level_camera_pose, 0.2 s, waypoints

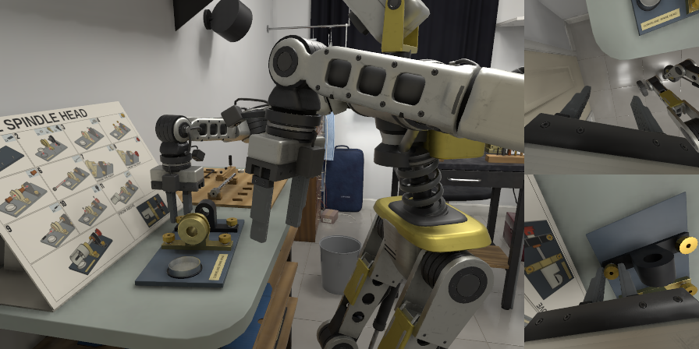R -197 326 836, 0 100 0, 97 0 -23, 24. L 16 198 479, -15 99 -1, 59 10 80, 72. Base. Camera 1229, -1 26 97, 100 2 0
R451581459500600500597500477024 L504550370485599499559510580072 B500500500

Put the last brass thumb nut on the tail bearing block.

R451582459501600500598499519039
